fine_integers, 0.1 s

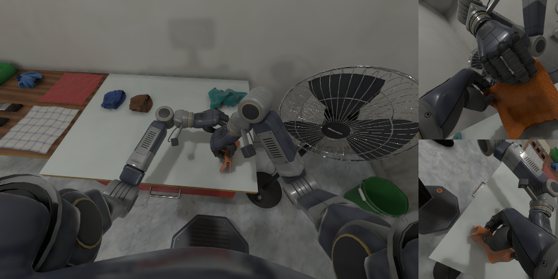R 362 -35 938, 0 -30 -95, -2 95 -30, 4, tips 16 40 123, 21 58 125, 4 59 125, -13 55 122, -27 56 109. L 465 -31 937, 4 -74 -67, -3 67 -74, 5, tips 17 -41 122, 22 -61 126, 4 -60 125, -13 -54 121, -28 -56 110. Base. Head 5 57. Camera 103 6 1431, 54 5 -84, 9 -100 0
36161,-3497,93774,261,-31037,4822,409,1584,3968,12263,2108,5828,12471,381,5925,12487,-1283,5512,12168,-2717,5551,10926,46482,-3059,93699,-703,28488,-12614,468,1664,-4094,12219,2153,-6129,12585,390,-5994,12512,-1278,-5379,12148,-2768,-5572,10954,0,0,0,862,9938

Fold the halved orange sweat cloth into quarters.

36145,-3476,93777,258,-31015,4919,0,1767,5607,11601,2045,4759,12075,419,5326,12248,-1261,5365,12113,-2706,5548,10927,46521,-3040,93702,-707,28470,-12680,0,1699,-5653,11548,2079,-4693,12057,441,-5389,12252,-1277,-5360,12145,-2760,-5568,10955,5,8,-1,855,9938
